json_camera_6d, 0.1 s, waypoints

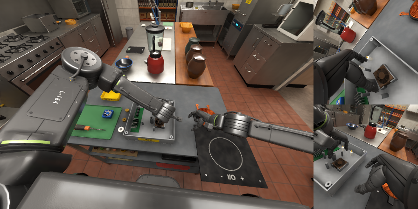R 175 92 529, -43 57 69, -5 -79 62, 40, tips 13 3 105, 12 75 105, 6 36 62, -9 34 55, -18 33 50. L 24 60 601, -15 60 79, -10 78 -61, 75, tips 13 6 104, 19 -80 107, 5 -84 105, -9 -34 55, -17 -33 50. Base. Head 6 52. Camera 624, -1 -62 -78
{"right": {"position": [0.175, 0.092, 0.529], "rotation": [-0.900, -0.229, -0.372, -0.054, -0.786, 0.616], "gripper": 0.040, "thumb": [0.013, 0.003, 0.105], "index": [0.012, 0.075, 0.105], "middle": [0.006, 0.036, 0.062], "ring": [-0.009, 0.034, 0.055], "little": [-0.018, 0.033, 0.050]}, "left": {"position": [0.024, 0.060, 0.601], "rotation": [0.984, 0.170, 0.057, -0.100, 0.782, -0.615], "gripper": 0.075, "thumb": [0.013, 0.006, 0.104], "index": [0.019, -0.080, 0.107], "middle": [0.005, -0.084, 0.105], "ring": [-0.009, -0.034, 0.055], "little": [-0.017, -0.033, 0.050]}, "base": [0.000, 0.000, 0.000], "head": [0.100, 0.899]}

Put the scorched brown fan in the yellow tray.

{"right": {"position": [0.171, 0.091, 0.529], "rotation": [-0.903, -0.229, -0.364, -0.052, -0.783, 0.620], "gripper": 0.040, "thumb": [0.013, 0.003, 0.105], "index": [0.012, 0.076, 0.105], "middle": [0.006, 0.036, 0.062], "ring": [-0.009, 0.034, 0.055], "little": [-0.017, 0.033, 0.050]}, "left": {"position": [0.020, 0.059, 0.602], "rotation": [0.984, 0.167, 0.054, -0.099, 0.782, -0.615], "gripper": 0.075, "thumb": [0.013, 0.005, 0.104], "index": [0.020, -0.084, 0.106], "middle": [0.005, -0.084, 0.105], "ring": [-0.009, -0.034, 0.055], "little": [-0.017, -0.033, 0.050]}, "base": [0.000, 0.000, 0.000], "head": [0.100, 0.899]}
